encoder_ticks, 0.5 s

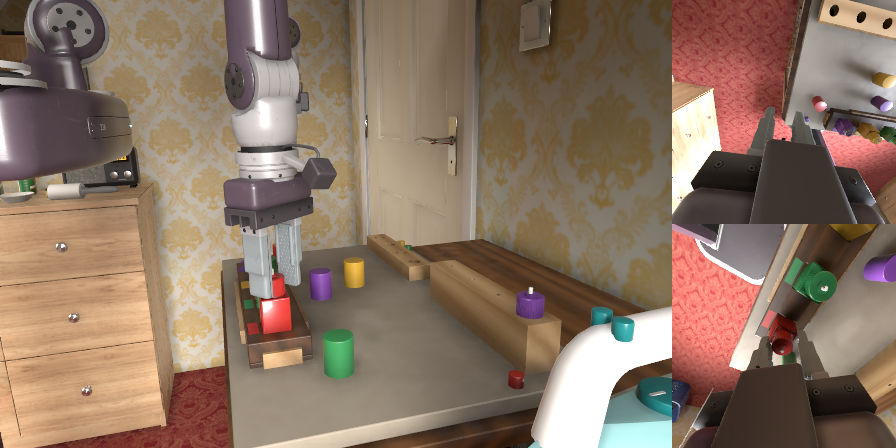R joints -14 25 45 110 -105 -1 -11, 318 -124 108, 0 1 -100, 77 64 1, 38. L joints 21 19 31 98 0 32 -21, 410 320 227, 1 0 -100, -1 -100 0, 27. Torso joints 812. Base. Camera 262 -658 291, 23 95 -22, 97 -25 -4
1893,2328,2561,3299,856,2040,1922,38,2281,2259,2404,3159,2046,2411,1810,27,812,0,0,2048

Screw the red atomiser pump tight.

1889,2328,2559,3301,859,2042,1925,0,2282,2259,2404,3159,2046,2411,1810,27,812,0,0,2048
